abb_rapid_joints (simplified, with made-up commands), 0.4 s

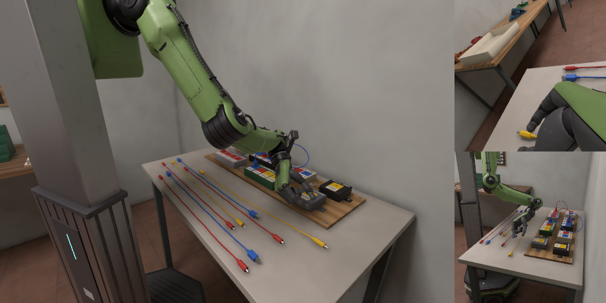R joints -8 36 77 -110 -147, 201 -563 899, -8 -82 -57, -93 27 -25, 12, tips 15 28 124, 15 67 125, 7 43 74, -10 40 66. Torso joints 867. Base. Camera -375 -604 1258, 83 44 -36, 46 -89 -2
MoveAbsJ [-7.7,36.0,77.0,-109.7,-147.1], v10, fine, tool0;
g_MoveTo 12.1;
Set_thumb [15.0,27.7,124.1];
Set_index [14.9,66.6,125.3];
Set_middle [6.6,43.1,74.3];
Set_ring [-10.2,40.4,66.0];
Set_torso [867.1];
Set_base [0.0,0.0,0.0];

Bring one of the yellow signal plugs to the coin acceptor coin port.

MoveAbsJ [0.1,35.1,53.2,-98.5,-166.8], v300, fine, tool0;
g_MoveTo 12.5;
Set_thumb [15.1,27.8,124.1];
Set_index [14.7,66.3,125.2];
Set_middle [6.5,42.9,74.0];
Set_ring [-10.2,39.8,65.3];
